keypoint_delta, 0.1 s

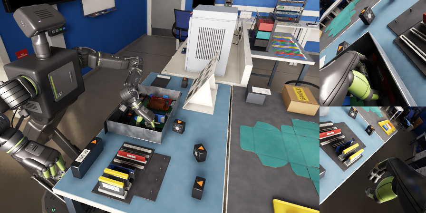R -322 553 432, 1 100 -1, 100 -1 -4, 18, tips 16 30 124, 24 63 125, 6 63 126, -10 40 66, -22 39 59. L -52 725 853, -2 100 -5, -95 0 30, 40, tips 15 -9 124, 15 -84 125, 6 -44 75, -10 -40 66, -21 -39 59. Base. Camera 745, 2 56 83, 100 -3 0

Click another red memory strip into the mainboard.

R500500500495500500504500500t500500499i500500500r500500500l500500500 L499500497504500499496500502t499500500i500500500m499500500r500500500l499500500 B500500500
